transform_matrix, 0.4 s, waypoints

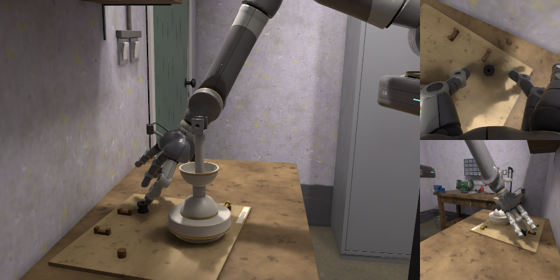R 764 -166 78, 57 -2 -82, 1 -100 3, 83, tips 0 -54 176, 30 124 157, 0 52 178, -30 122 159. Camera 856 937 482, -22 -94 -24, -97 23 1
matrix: 0.819 0.007 0.574 0.764 0.024 -0.999 -0.022 -0.166 0.574 0.032 -0.818 0.078; gripper: 0.083; thumb: 0.000 -0.054 0.176; index: 0.030 0.124 0.157; middle: 0.000 0.052 0.178; ring: -0.030 0.122 0.159

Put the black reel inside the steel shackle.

matrix: 0.818 0.011 0.575 0.764 0.027 -0.999 -0.019 -0.166 0.574 0.031 -0.818 0.075; gripper: 0.080; thumb: 0.000 -0.051 0.176; middle: 0.000 0.048 0.178; ring: -0.030 0.125 0.156
